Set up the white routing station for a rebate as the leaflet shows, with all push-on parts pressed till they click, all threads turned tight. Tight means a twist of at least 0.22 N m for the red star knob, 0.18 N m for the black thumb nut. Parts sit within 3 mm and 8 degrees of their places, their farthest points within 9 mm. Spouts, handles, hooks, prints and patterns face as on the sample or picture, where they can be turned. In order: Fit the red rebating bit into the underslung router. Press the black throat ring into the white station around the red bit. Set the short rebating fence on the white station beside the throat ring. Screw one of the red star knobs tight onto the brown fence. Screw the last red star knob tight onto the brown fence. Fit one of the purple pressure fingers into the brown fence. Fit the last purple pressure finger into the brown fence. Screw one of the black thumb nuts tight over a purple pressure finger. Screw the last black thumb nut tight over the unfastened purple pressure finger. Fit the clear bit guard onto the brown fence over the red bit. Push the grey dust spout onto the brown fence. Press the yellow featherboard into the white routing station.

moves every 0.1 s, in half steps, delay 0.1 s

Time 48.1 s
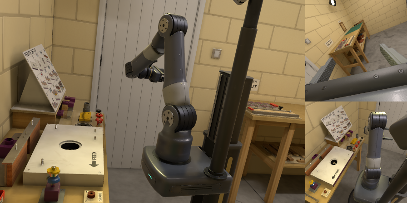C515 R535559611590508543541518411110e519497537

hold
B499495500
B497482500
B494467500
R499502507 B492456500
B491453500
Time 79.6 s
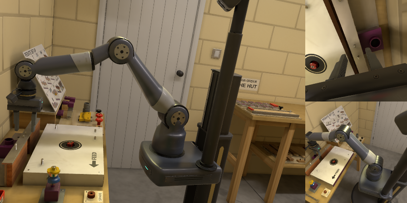C515 R395612492500600500401500484046e471526516

R500538503
R501534501
R501528501
R501518501
R501508501501500501500
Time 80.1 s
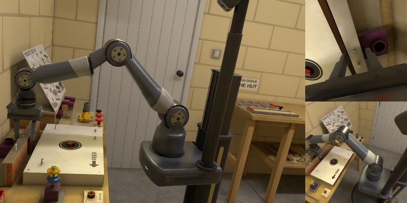C515 R395621492501600500401501484046e469528515

hold
hold
R501498501500500500460
R501498501500500500460
R501498501500500500460
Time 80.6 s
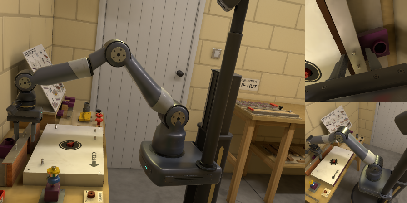C515 R395622492500600500401500484037e469529515

hold
hold
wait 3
R503482503
R503464503
R500438500
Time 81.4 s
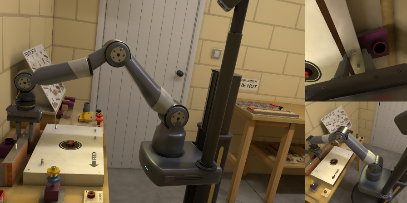C515 R395622492501600501401501484030e469529515

R503416500
R513410504
R527412512
R557436522
R580458530499498501500
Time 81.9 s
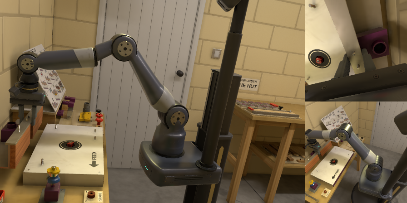C515 R398603493501600501401501484030e475521517

R593474534
R594478535
R587480531
R577484530
R561496523
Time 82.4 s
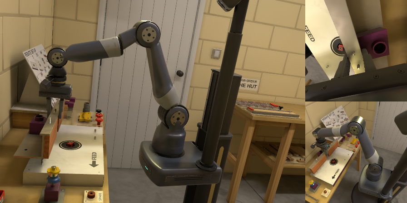C515 R421597501500600500402500483030e496506524

R546510516
R527518509
R511516505
R503506503
hold
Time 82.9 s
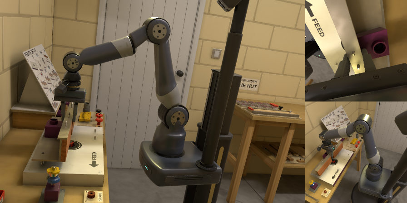C515 R431601504500600500401500483030e503503526

R500492500
hold
hold
hold
R500500503
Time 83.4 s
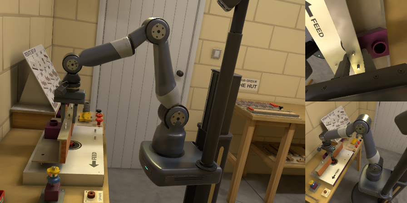C515 R431602504501600500401501483030e502503526

R500508503
R501514501
R504514501
R504514501
R501514501
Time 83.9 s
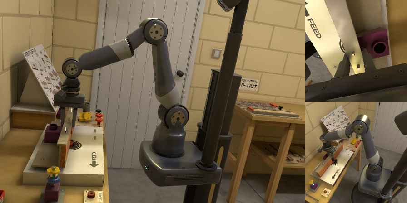C515 R431607504500600500401500483030e501504525

R501510501
R501504501
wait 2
R501494501
R501498501500500500513
hold
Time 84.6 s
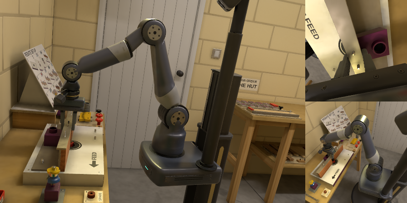C515 R431610504500600500401500483030e499505525

hold
hold
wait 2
R501482501
R501462501
R501442504500498500500
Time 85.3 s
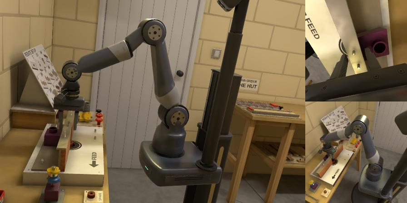C515 R431608504501600500402501483043e499504525

R503432508500494500504
R506436531500484500500
R511450555500472500500
R514478580500466500500
R516506593500464500500
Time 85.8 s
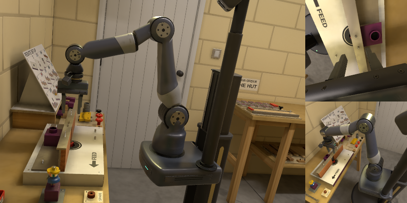C515 R432593511500600500404500471047e508501529

R517522594500462500500
R517524589500462500500
R516522587500462500500
R516522585500462500500
R516522585501462499500
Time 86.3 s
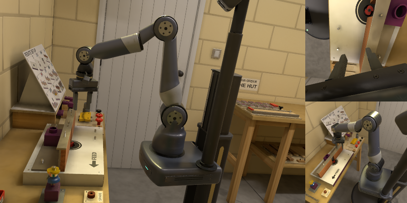C515 R437597535500600499420500440047e512499536

R514522583501462499500
R516522585501462499500
R516522585501462501500
R516522582501462501500
R517522583501462499500
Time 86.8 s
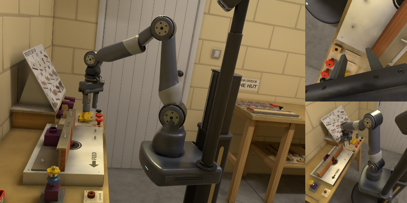C515 R442604560500600500449500414047e510500543

R516522585501462499500
R514522586501462501500
R514524583501462501500
R516524579500464500500
R513530565500466500500
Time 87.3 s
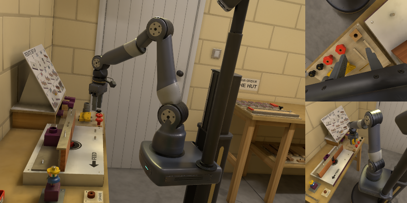C515 R445610580500600500478500402047e507502550

R508534547500468500500
R506536528501472499500
R503536517503478500500
R502532507501488501500
R501526501500496500500
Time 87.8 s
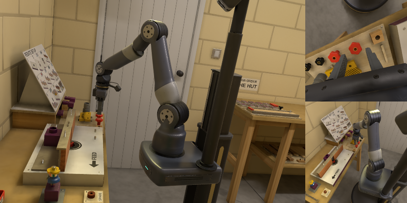C515 R448619592500600500506500400047e502505557

R500514500500498500500
hold
hold
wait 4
R500500497
hold
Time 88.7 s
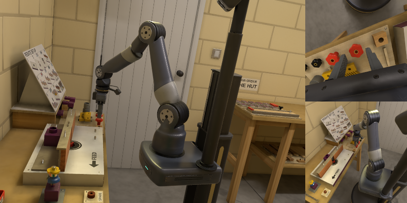C515 R448623592500600500508500400047e500506558

hold
hold
R501510501
R501522501
R500526500
R500522500
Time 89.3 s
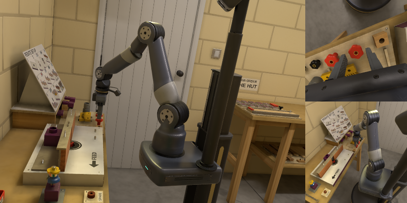C515 R448625592500600500508500400047e499507559

R500518500
R501512501
R500506500
hold
R501500499
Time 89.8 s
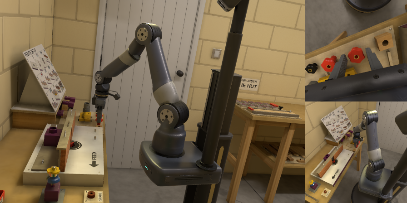C515 R447629592500600500508500400047e496509561

R503500500501500501483
hold
R500498500
hold
R500498500500500500491
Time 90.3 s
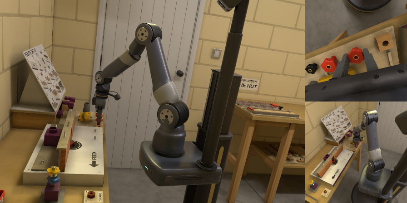C515 R448629592500600500508500400035e496509561

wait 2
R501482499
R501464499500498500500
R500450497500490500500
R497442494500482500500
R490432485500474500500
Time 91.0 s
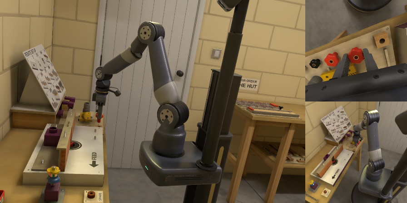C515 R447623592500600500511500401035e500506558

R480426472500470500500
R467430454500468500500
R458440440500466500500
R451454430500464500500
R448466427499464499500
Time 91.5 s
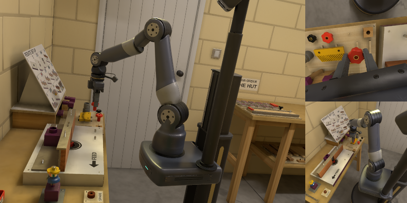C515 R440605583500600501538501408035e506502550

R445472428499464499500
R446472429499464501500
R448472427499464501500
R448472427499466501500
R446478426500466500500
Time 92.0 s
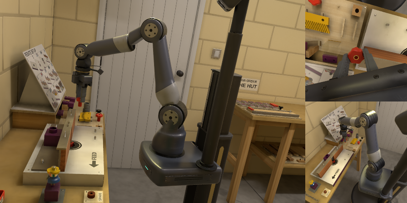C515 R425597563500600500567500426035e501503544

R445490428500464500500
R448514430500464500500
R454538439499466501500
R469552457499468501500
R484552476500472500500
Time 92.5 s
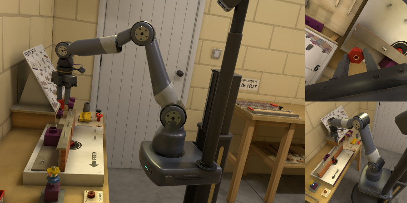C515 R411598544500600500588500452035e490508539

R494548489499476499500
R497540494499480499500
R499532499
R501526501
R501514501
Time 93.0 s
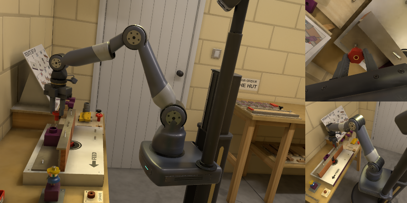C515 R408610541501600500595499470035e483513538

hold
hold
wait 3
R503498503
hold
hold
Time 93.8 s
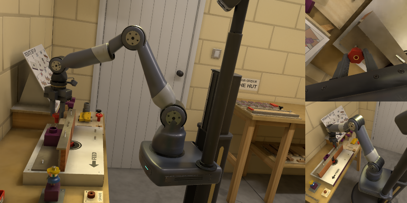C515 R408612541501600500595499470035e482513538

hold
R501506501501498501500
R501514501
R500518500499500501500
R501516501
R501514501
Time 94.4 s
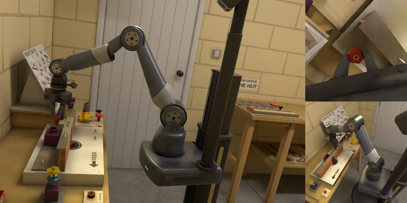C515 R408615541500600500596500470035e482514538

R503512500
hold
hold
R503500503500526500500
R501500501500556500500
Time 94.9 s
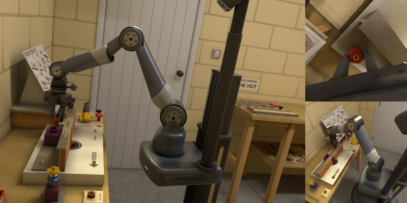C515 R408617541500600500595500468034e481514538

R501500501500582500500
R501500501500602500500
R501500501500610500500
R501500501500612500500
R501500501500612500500
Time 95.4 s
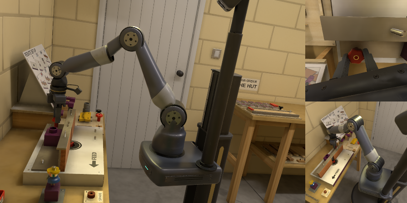C515 R408617541500600500538500408034e481514538

R501500501500614500500
R503500503500614500500
R503500503500612500500
R503500503500612500500
R503500503500612500500
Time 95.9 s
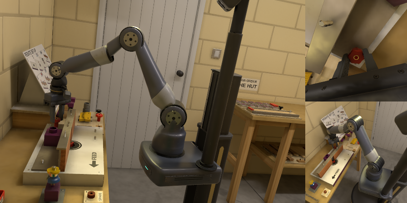C515 R408617541500600500439500421034e480514538

R503500503500612500500
R503500503500612500500
R503500503500612500500
R503500503500614500500
R503500503500612500500
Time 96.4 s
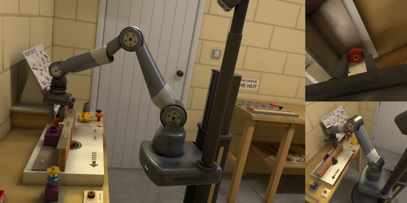C515 R408617541500600500401500514034e480515538

R503500503500612500500
R503500503501612501500
R503500503501610501500
R503500503500592500500
R503500503500570500510
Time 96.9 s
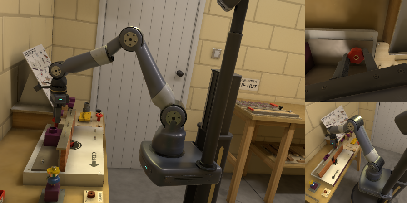C515 R408617541500600500459501591034e480515538

R503500503501540501507
hold
hold
R503498500500500500500
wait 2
R500498500
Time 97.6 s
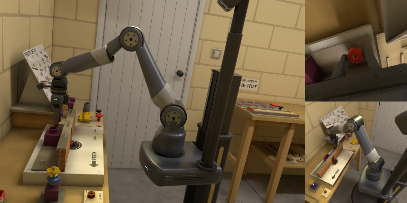C515 R408618541500600500483500599041e481514538

hold
R500500500500492500500
R501500501500458500500
R501498501500418500500
R503498500500396500500
R503498500500392500500
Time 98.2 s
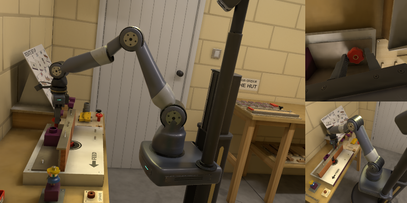C515 R408618541500600500453500588041e480514538

R501500501500390500500
R501500501500386500500
R500498500500388500500
R501498499500388500500
R503498500500388500500
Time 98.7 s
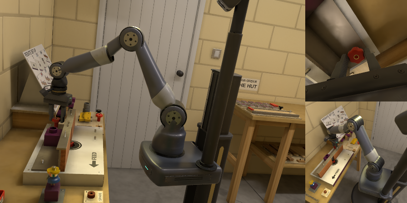C515 R408618541500600500400500506041e481514538

R501500501500386500500
R501498501500388500500
R501498501500388500500
R501498501500388500500
R500500500500388500500
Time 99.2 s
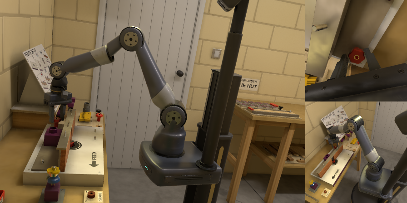C515 R408617541500600500446500416041e481514538

R501500499500388500500
R503500500500388500500
R501498501500388500500
R501498501500388500500
R501498501500388500500
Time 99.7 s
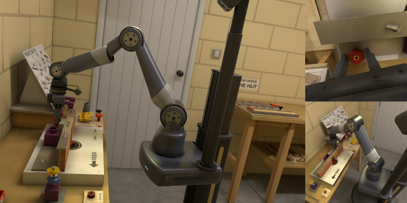C515 R408618541500600500555500416041e480515538

R503500500501388501500
R503500500501390501500
R501498499500390500500
R500498500500388500500
R501498501500388500500
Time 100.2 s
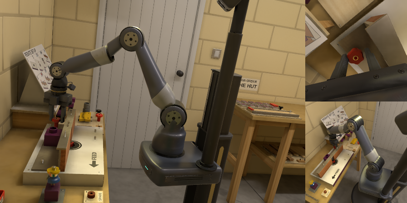C515 R408618541500600500600500495041e481514538

R501498501500392500500
R501498501500402500488
R501500501500440500500
R501500501500476500500
hold
